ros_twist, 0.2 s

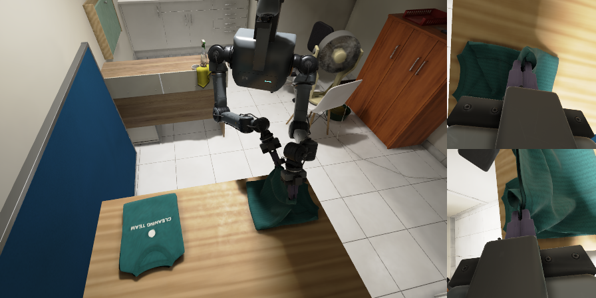R 508 199 997, 52 57 -64, 42 -82 -39, 4. L 673 280 1001, 40 20 -89, 45 -89 0, 5. Base. Camera 1217 111 1838, -64 -18 -75, -27 96 1

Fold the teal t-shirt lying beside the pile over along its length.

right_twist: {linear: {x: 0.041, y: -0.087, z: -0.001}, angular: {x: 0.00, y: 0.00, z: -0.07}}
right_gripper: {position: 0.004}
left_twist: {linear: {x: 0.045, y: -0.094, z: -0.001}, angular: {x: 0.00, y: -0.01, z: -0.06}}
left_gripper: {position: 0.005}
cmd_vel: {linear: {x: -0.032, y: 0.063}, angular: {z: 0.05}}
